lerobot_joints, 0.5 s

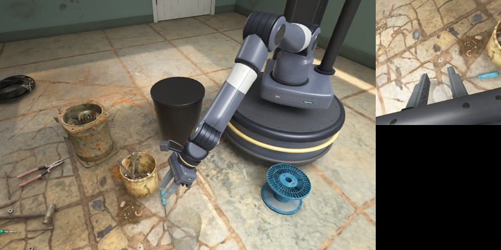R joints 23 77 52 -42 20 67, 698 -324 264, 42 -43 -80, -79 -60 -10, 34. Torso joints 14. Camera 1074 -112 889, -72 -26 -64, -34 94 0
{"j1.pos": 22.8, "j2.pos": 77.1, "j3.pos": 52.2, "j4.pos": -41.6, "j5.pos": 20.5, "j6.pos": 67.2, "grip.pos": 31, "t1.pos": 13.5}

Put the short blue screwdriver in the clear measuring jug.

{"j1.pos": 24.5, "j2.pos": 80.9, "j3.pos": 51.2, "j4.pos": -40.5, "j5.pos": 22.7, "j6.pos": 86.1, "grip.pos": 31, "t1.pos": 13.5}
